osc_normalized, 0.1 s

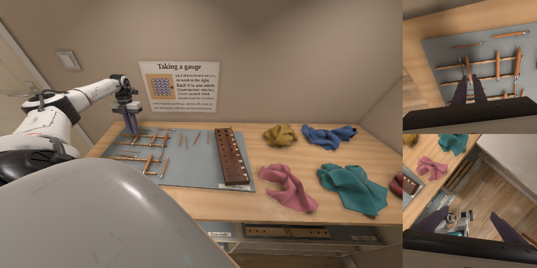R 274 -280 331, 15 3 -99, -29 -95 -8, 128. L 296 703 72, -14 -10 -98, 61 -79 0, 17. Base. Head 42 41. Camera 132 57 545, 56 51 -66, 67 -74 0

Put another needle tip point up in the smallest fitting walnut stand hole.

[0.000, 0.000, 0.000, 0.000, 0.000, 0.000, -1.00, -0.009, 0.001, -0.070, 0.000, 0.000, 0.000, 0.74, 0.000, 0.000, 0.000, 0.000, 0.000]
